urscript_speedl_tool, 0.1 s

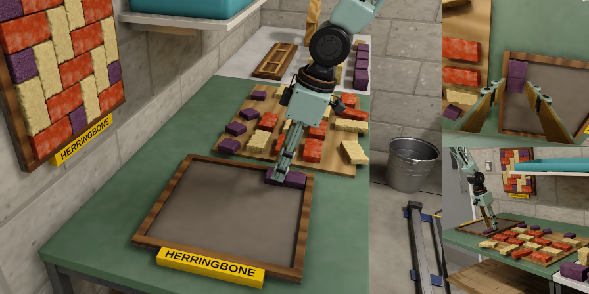R 163 559 830, -22 97 6, -27 0 -96, 60. Base. Camera 622, 0 52 85, 100 -1 0

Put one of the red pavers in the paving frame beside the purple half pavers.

speedl(in_tool([-0.030, -0.129, -0.134, -0.08, 0.01, 0.02]), a=5)
rq_move(110)
set_base([0.000, 0.000, 0.00])
